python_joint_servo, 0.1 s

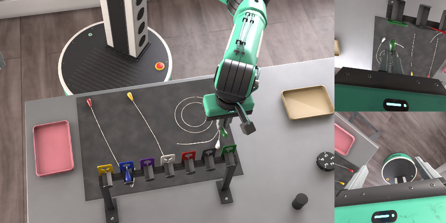R joints 93 10 -83 77 -89 98 -112, 626 38 216, 0 0 -100, 0 -100 0, 110. L joints 77 77 -55 68 79 -110 27, 515 728 247, -1 -1 -100, 63 -78 0, 5. Torso joints 640. Camera 1053 848 1225, -44 -23 -87, -48 88 1
right.servo_j([1.624, 0.168, -1.441, 1.351, -1.551, 1.716, -1.954])
right.gripper.move(0.110)
left.servo_j([1.350, 1.348, -0.960, 1.195, 1.376, -1.923, 0.479])
left.gripper.move(0.005)
torso.move(0.640)

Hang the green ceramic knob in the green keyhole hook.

right.servo_j([1.624, 0.169, -1.440, 1.357, -1.550, 1.717, -1.951])
left.servo_j([1.384, 1.292, -0.960, 1.093, 1.312, -1.928, 0.417])
left.gripper.move(0.000)
